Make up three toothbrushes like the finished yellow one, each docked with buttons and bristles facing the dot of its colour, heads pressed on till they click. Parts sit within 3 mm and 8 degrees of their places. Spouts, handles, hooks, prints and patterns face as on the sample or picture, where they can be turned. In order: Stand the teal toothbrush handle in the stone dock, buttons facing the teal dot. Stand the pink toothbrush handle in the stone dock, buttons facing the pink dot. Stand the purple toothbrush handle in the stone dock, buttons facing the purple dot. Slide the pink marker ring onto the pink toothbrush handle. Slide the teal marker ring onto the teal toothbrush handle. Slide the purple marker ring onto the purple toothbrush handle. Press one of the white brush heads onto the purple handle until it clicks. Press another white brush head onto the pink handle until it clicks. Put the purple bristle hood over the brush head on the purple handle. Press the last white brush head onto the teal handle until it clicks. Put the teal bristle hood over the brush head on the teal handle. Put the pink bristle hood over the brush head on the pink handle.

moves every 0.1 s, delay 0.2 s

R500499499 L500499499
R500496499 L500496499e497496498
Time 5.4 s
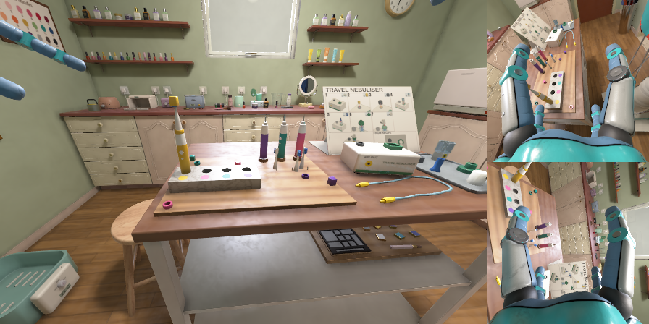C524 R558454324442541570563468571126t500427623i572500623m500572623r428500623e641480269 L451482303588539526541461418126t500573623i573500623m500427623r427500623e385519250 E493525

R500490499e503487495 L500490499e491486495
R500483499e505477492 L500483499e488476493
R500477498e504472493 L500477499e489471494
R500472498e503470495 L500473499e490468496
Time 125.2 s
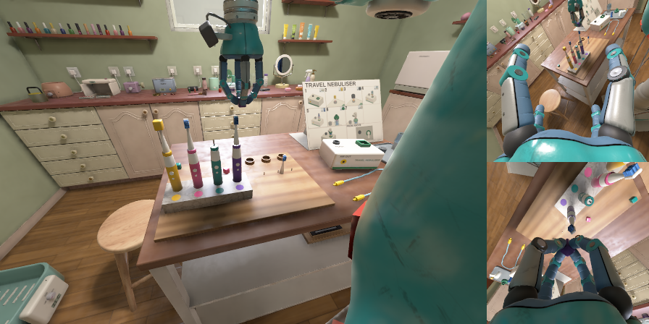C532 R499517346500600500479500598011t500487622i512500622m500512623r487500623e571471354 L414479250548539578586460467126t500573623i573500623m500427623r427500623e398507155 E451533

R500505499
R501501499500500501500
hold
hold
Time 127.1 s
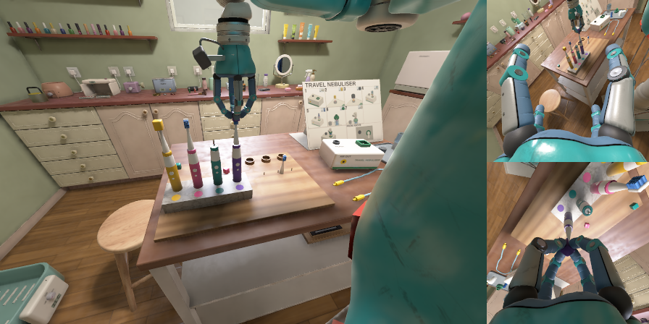C532 R498525345499600500478500598011t500487622i512500622m500512623r487500623e570475354 L414479250548539578586460467126t500573623i573500623m500427623r427500623e398507155 E451533

R500505500i474499482m499473482r527499481
R500505500i474499482m499473482r527499482
R501507499i474499482m499473482r527499482
R501509500i474499482m499473482r527499482
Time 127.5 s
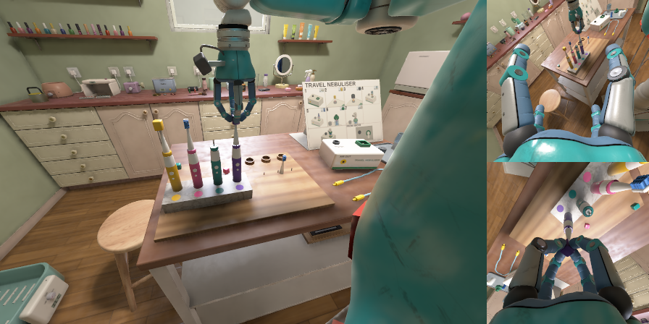C532 R497526345499600501478499598010t500488622i512500622m500512623r488500622e570476354 L414479250548539578586461467126t500573623i573500623m500427623r427500623e398507155 E451533

R501499501m500472481
R501499500
hold
hold
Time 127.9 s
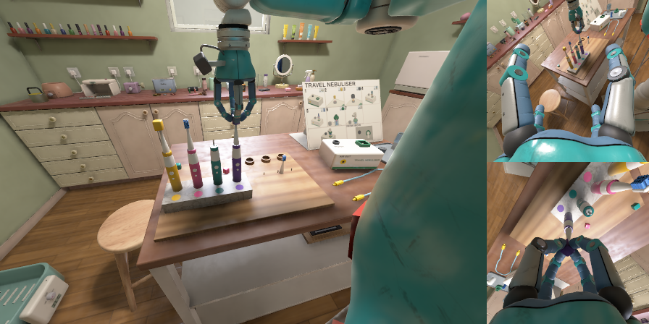C532 R497526345499600500478499598010t500488622i512500622m500512623r488500622e570475354 L414479250548539578586460467126t500573623i573500623m500427623r427500623e398507155 E451533

hold
hold
Rt500512494i483500490m500482490r517500490
Rt500502499i497500499m500497499r503500499
Rt500499500i501500500m500501500r499500500
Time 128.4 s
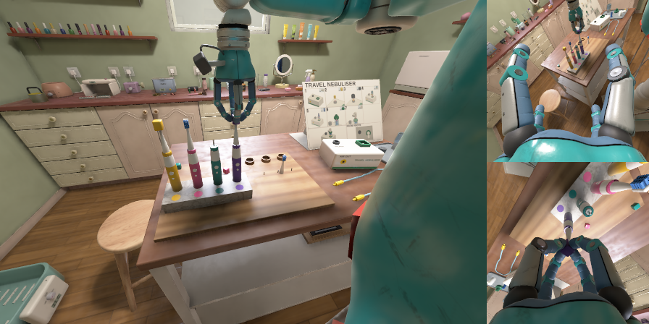C532 R497526345499600501478499598011t500487622i512500622m500512623r487500623e570475354 L414479250548539578586460467126t500573623i573500623m500427623r427500623e398507155 E451533

Rt500498500i502500500m500502500r498500500
Rt500497500i503500500m500503500r497500500
Rt500495500i505500500m500506500r495500500
Rt500494500i506500500m500507500r495500500
Rt500497500i504500500m500505500
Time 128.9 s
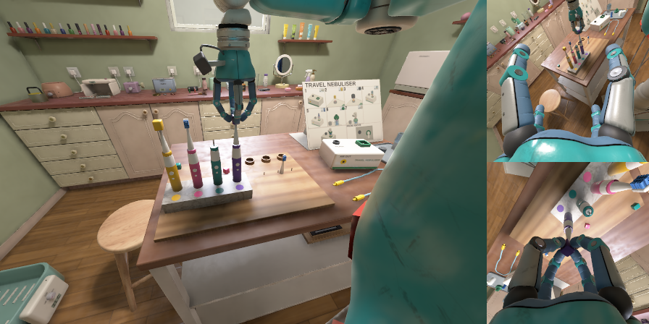C532 R498526345499600500478499598017t500484623i515500623m500515623r484500623e570476354 L414479250548539578586460467126t500573623i573500623m500427623r427500623e398507155 E451533

hold
hold
R501496499
R501489499
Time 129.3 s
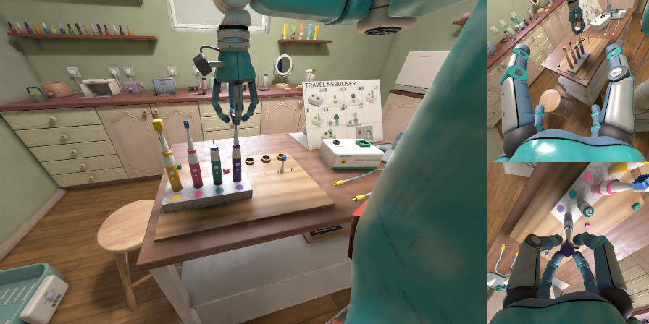C532 R497527345499600500478500598026t500480623i519500623m500520623r480500623e570476354 L414479250548539578586460467126t500573623i573500623m500427623r427500623e398507155 E451533

R503481501500498500500
R509475505500494500500
R519479509500490500500i499500500m500498499r501500500
R531494515500488500500t500504499i493500498m500492497r507500498
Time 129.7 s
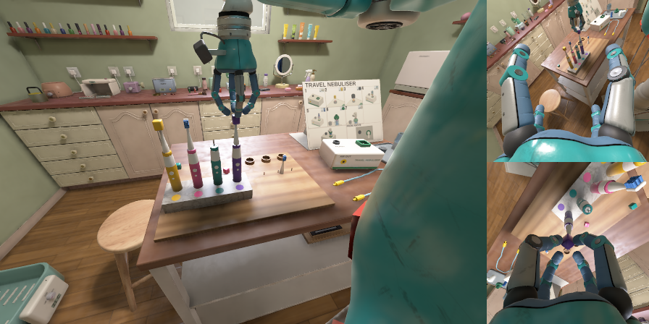C532 R499521346499600500476500597026t500480623i519500623m500520623r480500623e570474354 L414479250548539578586460467126t500573623i573500623m500427623r427500623e398507155 E451533

R539509520500486500500t500501500i499500500m500498499r501500500
R541520521500486500500t500504499i494500498m500494498r506500498
R538525520500486500500t500499501i503500501m500503502r498500501
R535529518500485499500
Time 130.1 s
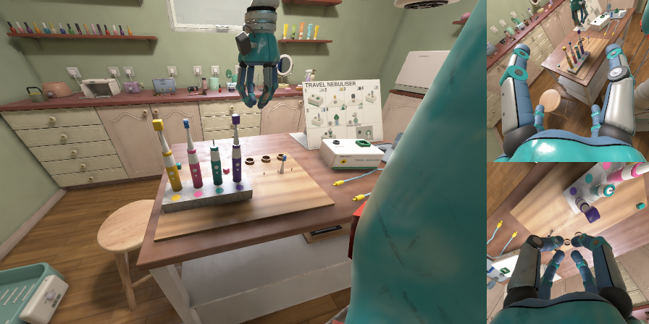C532 R514523354499600500455499589020t500482622i516500622m500516622r483500622e587465349 L414479250548539578586460467126t500573623i573500623m500427623r427500623e398507155 E451533

R533533517500485499500
R530537515500486500500
R525538512500487500500
R518538509500487500500
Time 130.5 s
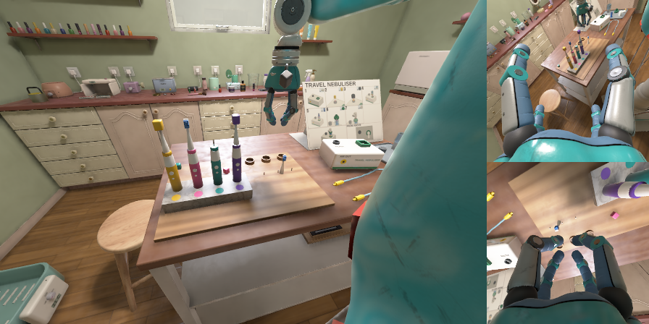C532 R529537362500600500437500577023t500482623i518500623m500518623r482500623e596463344 L414479250548539578586460467126t500573623i573500623m500427623r427500623e398507155 E451533

R512535506500488500500
R507529503500491500500
R503523501501494500500
R501515500501496500500
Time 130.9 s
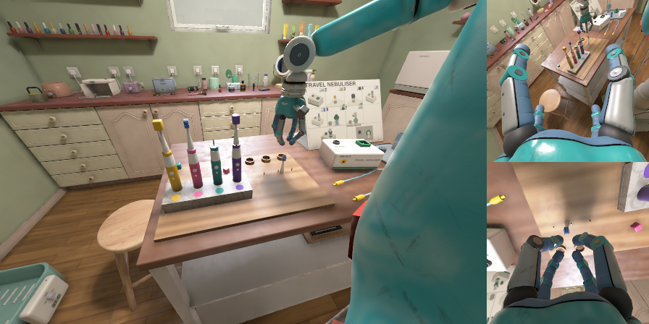C532 R535552365500600500425500566023t500482623i519500623m500519623r482500623e597467344 L414479250548539578586460467126t500573623i573500623m500427623r427500623e398507155 E451533

R501509499
hold
hold
hold
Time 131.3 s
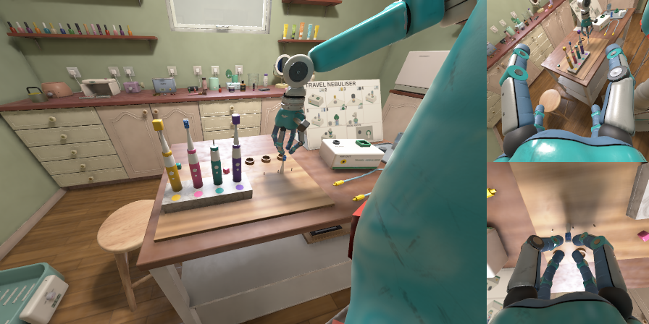C532 R535558365500600501422500562023t500482623i519500623m500519623r482500623e596472344 L414479250548539578586460467126t500573623i573500623m500427623r427500623e398507155 E451533

R500499500
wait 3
R500504499
R500511499499500501500
R500519499
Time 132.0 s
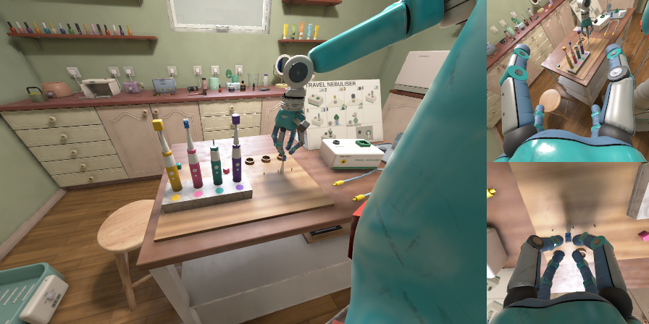C532 R535559366500600501422500562023t500482623i519500623m500519623r482500623e596473344 L414479250548539578586460467126t500573623i573500623m500427623r427500623e398507155 E451533

R500524499
R500524499
R500522499e495514501
R500517500501499500500e496509501
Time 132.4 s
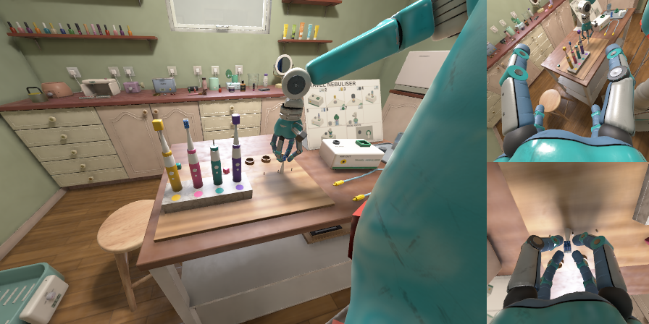C532 R535568365500600499422500562023t500482623i519500623m500519624r482500623e595480345 L414479250548539578586460467126t500573623i573500623m500427623r427500623e398507155 E451533

R500511500501498500500t500504500i496500500m500495500r504500500
R500504500t500505500m500494500
R501500499t500505500i495500500r505500500
R501499499500501500500t500505500i495500500m500494499r505500500
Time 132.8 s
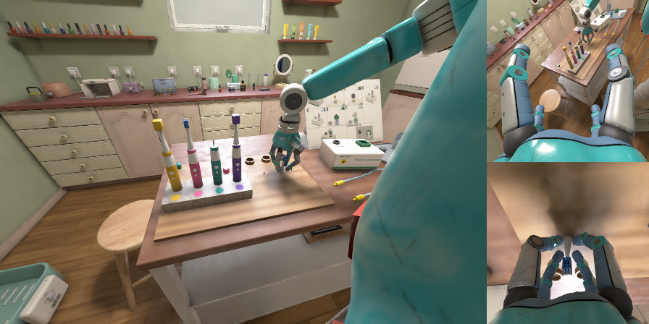C532 R535574365500600500421500561022t500482623i518500623m500518624r482500623e593482345 L414479250548539578586460467126t500573623i573500623m500427623r427500623e398507155 E451533

Rt500505500i495500500m500494499r505500500
R500499500500501500500t500505500i495500500m500494500r505500500
Ri495500500m500499500r505500500
R500499500500501500500t500500499i495500500r500500499
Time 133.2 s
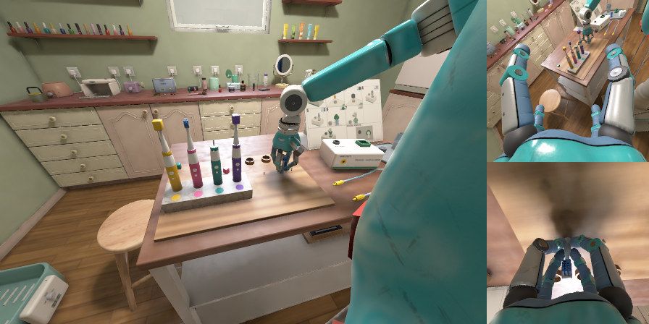C532 R535575365500600500421500562009t500489623i512500623m500511623r488500623e593483345 L414479250548539578586461467126t500573623i573500623m500427623r427500623e398507155 E451533

Rt500504498i496500498m500494497r505500497
R500499500t500510495i489500493m500485493r513500493
Rt500515492i482500488m500479488r520500488
R501498499t500512494i486500491m500483491r516500491
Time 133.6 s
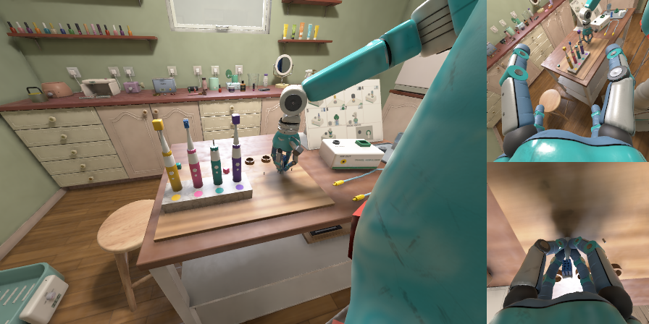C532 R535575365500600500422500563007t500490623i510500624m500510624r489500623e593483345 L414479250548539578586461467126t500573623i573500623m500427623r427500623e398507155 E451533

R501492499
R499484500
R494474503
R487468505
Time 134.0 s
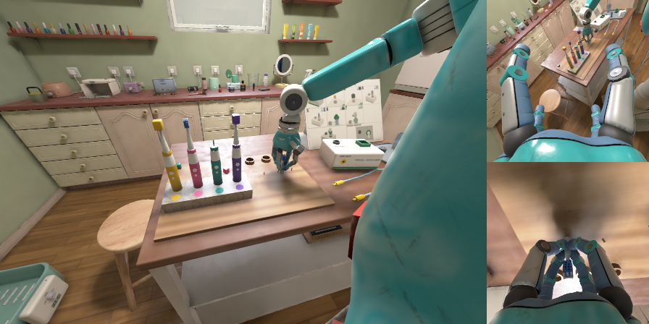C532 R535573365500600500422500563005t500491623i509500623m500509624r490500623e594481345 L414479250548539578586460467126t500573623i573500623m500427623r427500623e398507155 E451533

R477465509500499500500
R468466512
R462468513
R459470512
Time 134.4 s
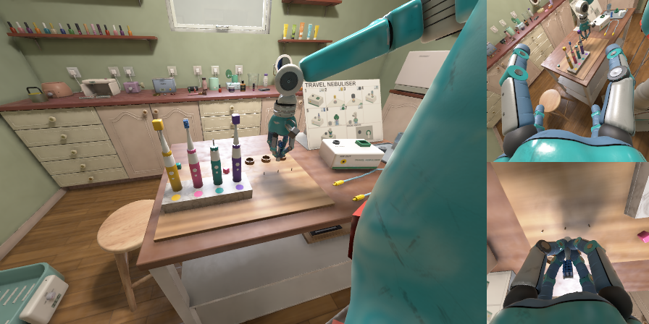C532 R529561367500600501422499562005t500491623i509500623m500509624r490500623e592477346 L414479250548539578586461467126t500573623i573500623m500427623r427500623e398507155 E451533

R459469508500499500500
R460468502
R463467493
R465466485
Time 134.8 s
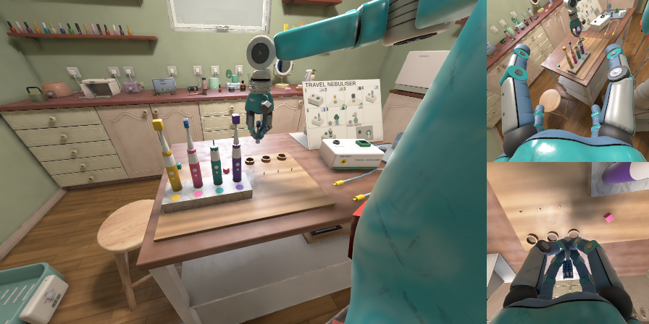C532 R509546372500600500421500561005t500491623i509500623m500509624r490500623e576480352 L414479250548539578586460467126t500573623i573500623m500427623r427500623e398507155 E451533

R469466477
R473467470500499500500
R478470463e482492503
R482474460e483493502
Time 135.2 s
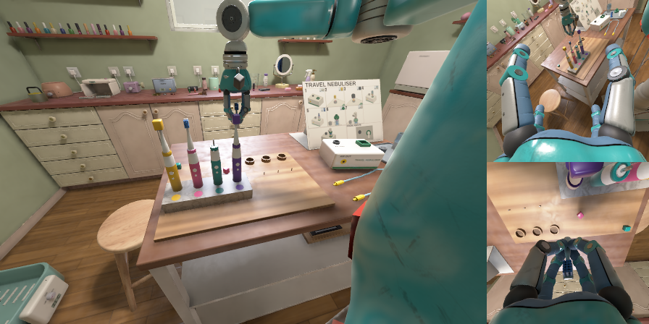C532 R494531364500600500421500561005t500491623i509500623m500509624r490500623e565478354 L414479250548539578586460467126t500573623i573500623m500427623r427500623e398507155 E451533

R485484461e482499501
R487495464e483503501
R492509475500499500500
R496517487
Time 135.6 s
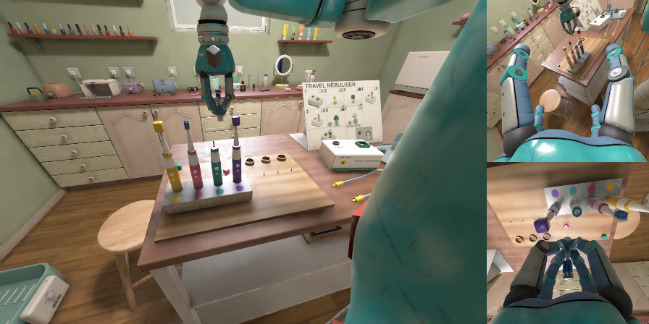C532 R486524348500600500421500561005t500491623i509500623m500509624r490500623e557478355 L414480250548539578586461467126t500573623i573500623m500427623r427500623e398508155 E451533

R499516495
R500512498
hold
hold
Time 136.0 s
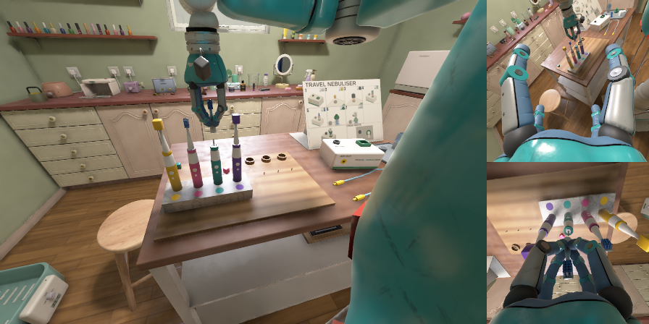C532 R484528342500600500420500560005t500491623i509500623m500509624r490500623e556480354 L414479250548539578586460467126t500573623i573500623m500427623r427500623e398507155 E451533

hold
R501499500t500512493m499484490
hold
Rm499484490r515499492
Rm499484490
Ri487499492m499484491r515499492
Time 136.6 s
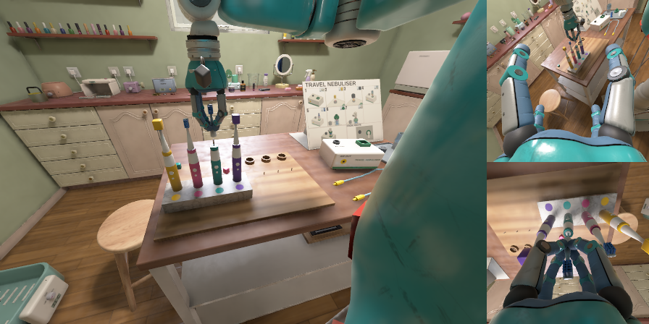C532 R484530342500600500420500560005t500491623i509500623m500509623r490500623e556481354 L414479250548539578586460467126t500573623i573500623m500427623r427500623e398507155 E451533

Ri487499492m499484490
Ri487499492m499484490r515499491
Ri487499492m499484490r515499491
R500501499501501501500i487499492m498484490r515499491
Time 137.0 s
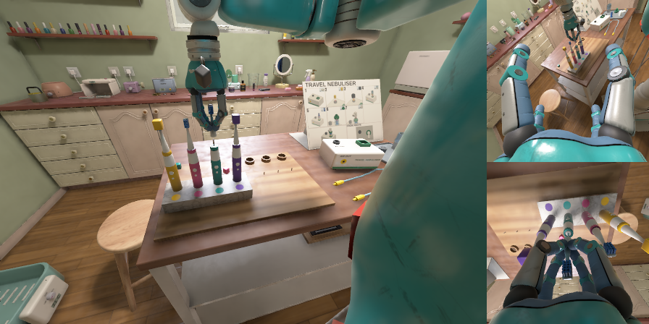C532 R484530342500600500420500560005t500491623i509500623m500509623r490500623e556481354 L414479250548539578586460467126t500573623i573500623m500427623r427500623e398507155 E451533

R499503499503502501500i487499492m498484491
R500504499503502501500i487499492m498484491
R500504499i487499492m498484491
R501505499i487499492m498484490r515499491
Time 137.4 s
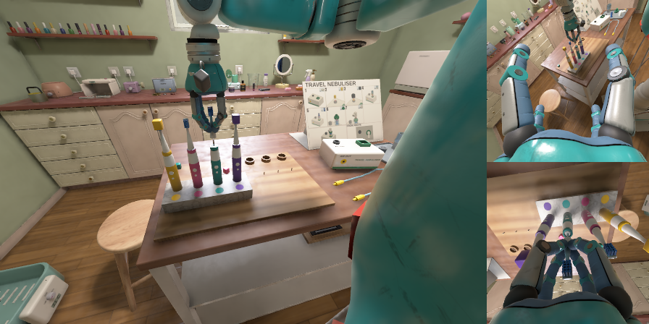C532 R484532342499600503421497562005t500491623i509500623m500509623r490500623e556482354 L414479250548539578586460467126t500573623i573500623m500427623r427500623e398507155 E451533

R501505499i487499492m498484490r515499491
R501504499i487499492m498484490r515499491
R500504500i487499493m498484491r515499492
R500506500t499513492i485499491m498482489r517499490
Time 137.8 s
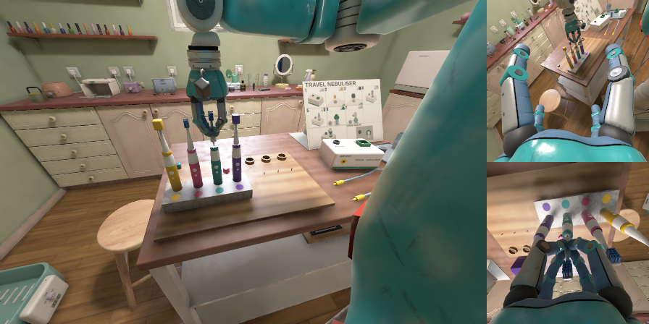C532 R484534342498600503422497562005t500491623i509500623m500509623r490500623e556483354 L414479250548539578586460467126t500573623i573500623m500427623r427500623e398507155 E451533

R501508500t499514491i483499490m498480488r519499489
R501508499t499516490i481499488m498478486r521499487
R501507499i481499488m498478486r521499487
R501509499i482499488m498478486r521499487
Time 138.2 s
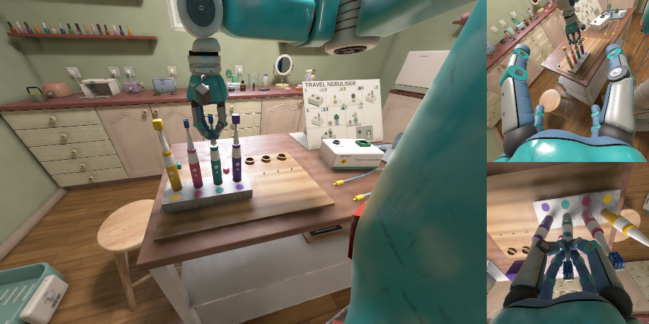C532 R483536342498600504422496562004t500491623i508500622m500509623r490500623e556484354 L414479250548539578586461467126t500573623i573500623m500427623r427500623e398507155 E451533

R501511500i482499488m498478486r520499487
R500499501500500500500i482499488m498478486r520499487
R502498500t500515491i481500487r521500486
hold
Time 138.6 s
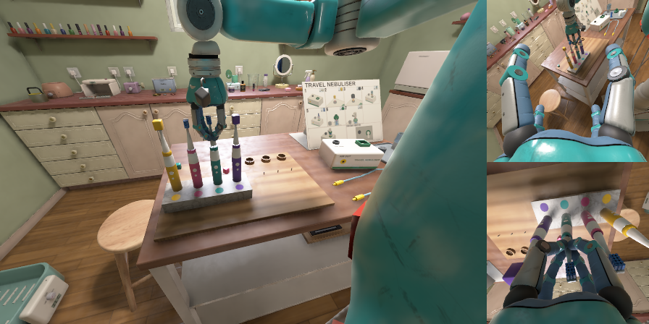C532 R483536342498600504422496562004t500491623i508500622m500509623r490500623e556484354 L414479250548539578586461467126t500573623i573500623m500427623r427500623e398507155 E451533

hold
hold
hold
R500500500499500499500t500516489i479500485m500476483r523500484
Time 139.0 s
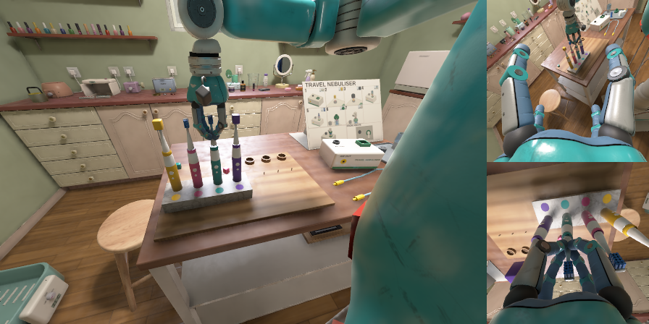C532 R484536342498600504422496562004t500491623i508500622m500509623r490500623e556484354 L414479250548539578586460467126t500573623i573500623m500427623r427500623e398507155 E451533

R501502499t500521486i473500479m500470477r529500478
R501504499t500521485m500470476r529500477
R501506499
R501509500i473500479
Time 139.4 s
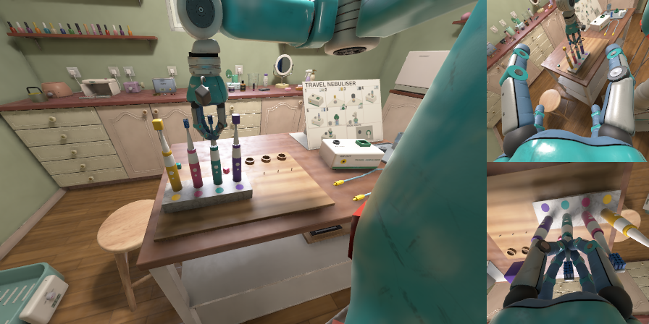C532 R483536342498600503422496562004t500492623i508500622m500509623r491500623e556484354 L414479250548539578586461467126t500573623i573500623m500427623r427500623e398507155 E451533

R502511500
R502513500
R502513500
R502514499
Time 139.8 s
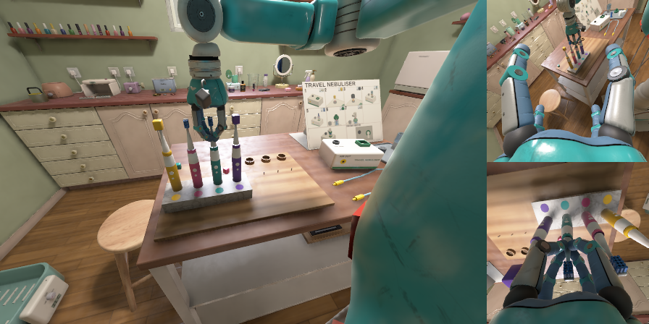C532 R483537342498600504422496562003t500492623i508500622m500509623r491500622e556485354 L414479250548539578586461467126t500573623i573500623m500427623r427500623e398507155 E451533

R502516500
R502519500
R503520500
R500500502500500500500
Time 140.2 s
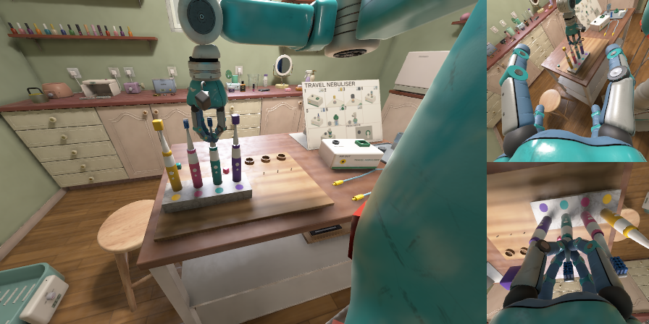C532 R483538343497600504422495562003t500491623i508500621m500509622r491500622e556485354 L414479250548539579586461467126t500573623i573500623m500427623r427500623e398507156 E451533

hold
R499502502
hold
hold
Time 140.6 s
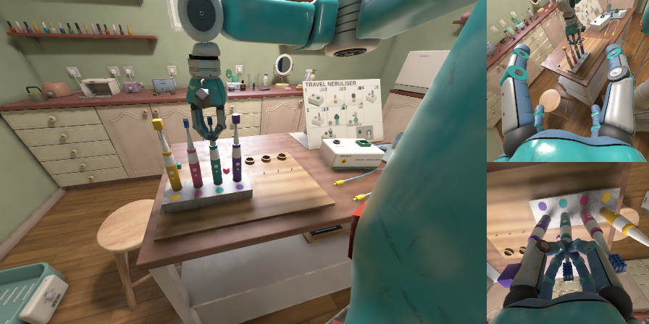C532 R483537343497600504422495562003t500492622i505500620m500509622r489500623e556485353 L414479250548539578586460467126t500573623i573500623m500427623r427500623e398507155 E451533

hold
hold
hold
Rt500523483i473500478m500467473r534500474
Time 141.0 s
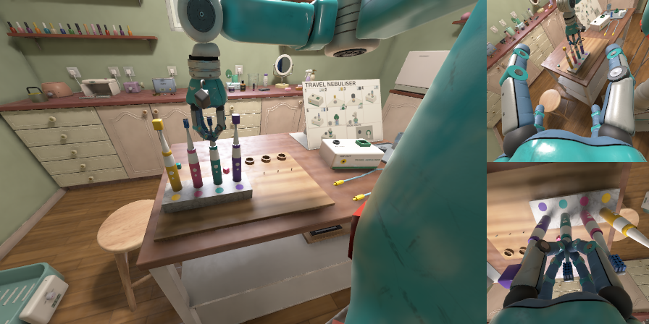C532 R483537343497600504422495562003t500492622i505500620m500509622r489500623e556485354 L414479250548539578586461467126t500573623i573500623m500427623r427500623e398507155 E451533

Rt500519487i478500483m500472479r528500480
Rt500507497i492500496m500490495r511500495
Rt500499500i501500500m500501500r499500500
Rt500498500i502500500m500502500r498500500
Rt500497499i504500500m500503499r497500499
Rt500496499i505500500m500504499r496500499
Rt500493500i511500503m500508500r493500500
Ri513500504r493500501
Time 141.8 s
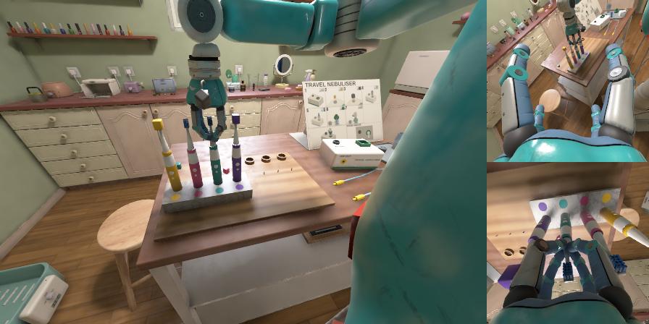C532 R483537343497600504422495562009t500488623i507500619m500511623r486500622e556485354 L414479250548539578586460467126t500573623i573500623m500427623r427500623e398507155 E451533

Ri510500504m500505501r497500501
Ri504500502
R500496500r501500500
R500491500
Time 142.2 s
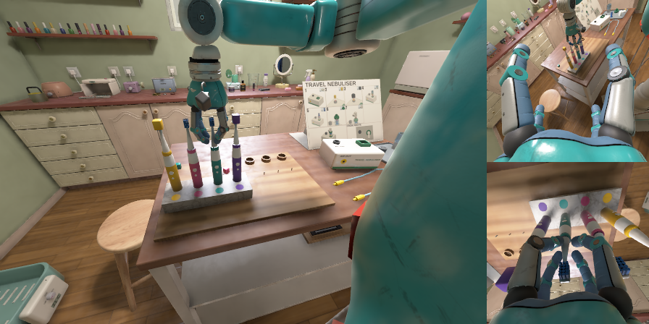C532 R483538343497600504422495562022t500482623i518500623m500518623r480500623e556485354 L414479250548539578586460467126t500573623i573500623m500427623r427500623e398507155 E451533

R501484500r501500500
R501473499
R499465500500499500500
R493461505501495500500
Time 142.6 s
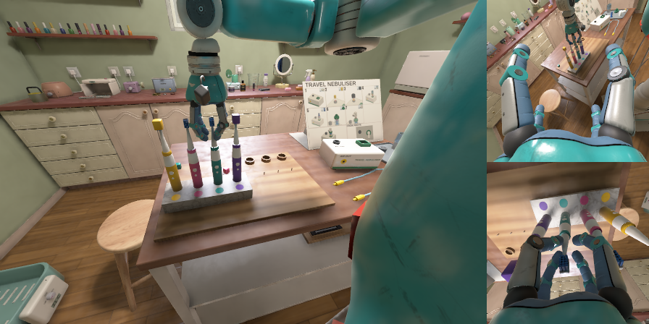C532 R483535343497600504422495562023t500482623i518500623m500518623r481500623e556483354 L414479250548539578586460467126t500573623i573500623m500427623r427500623e398507155 E451533

R485464511502491500500
R474484519502488499500
R466506525502487499500t500498500i502500500m500502500r498500500
R464520526503487499500
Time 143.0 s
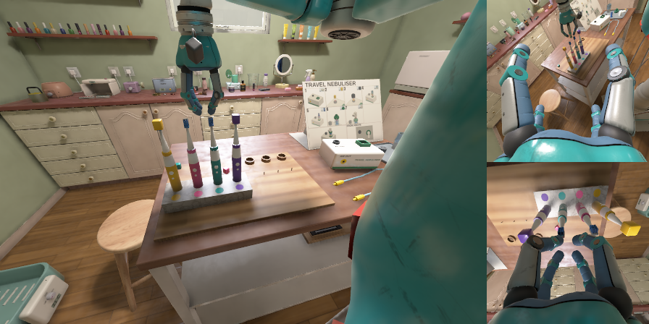C532 R479519345496600506417494556023t500482623i518500623m500518623r482500623e552476355 L414479250548539578586461467126t500573623i573500623m500427623r427500623e398507155 E451533

R465526526503486499500t500498500i502500500m500502500
R468529524503486499500
R469532522503486500500r499500500
R471535521504486500500
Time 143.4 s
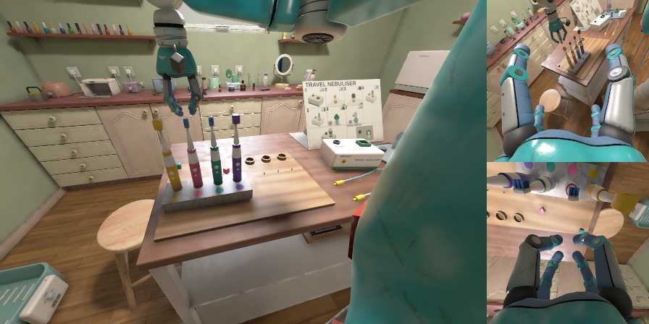C532 R462528358498600508407495535027t500480623i520500623m500520623r480500623e534481351 L414479250548539578586460467126t500573623i573500623m500427623r427500623e398507155 E451533

R474538519504486499500
R479541515503486499500
R483544512503486499500
R488543509503487499500
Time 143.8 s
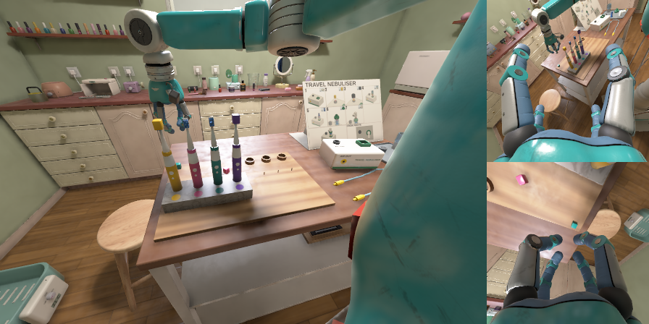C532 R450544367497599512401496514027t500480623i520500623m500521623r479500623e521487345 L414479250548539578586460467126t500573623i573500623m500427623r427500623e398507155 E451533

R492539506503488499500
R496533503503490500500
R499525501502493500500
R500517501501496500500
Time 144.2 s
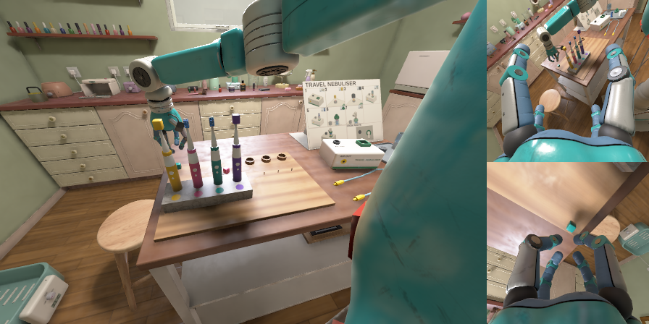C532 R445563371497599515400498495027t500480623i520500623m500521623r479500623e513494337 L414479250548539578586460467126t500573623i573500623m500427623r427500623e398507155 E451533

R500511500501498500500
R500505499
R501500499500500500500
hold
